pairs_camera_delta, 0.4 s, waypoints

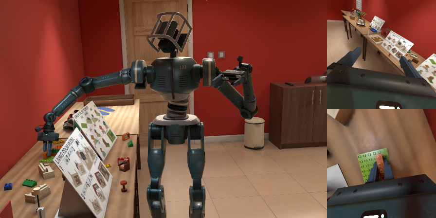R -666 256 1878, -3 99 -15, -98 0 19, 15. L 299 -128 1606, -64 40 -66, -75 -15 64, 110. Base. Camera 672, -4 -97 -22

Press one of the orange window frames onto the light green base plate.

R: position x=+0 y=+5 z=+1 grip=+13 | L: position x=-1 y=+0 z=+0 rotation rx=+0.0 ry=+0.0 rz=-0.1 | base forward=+0 left=+0 turn_left=+0.0
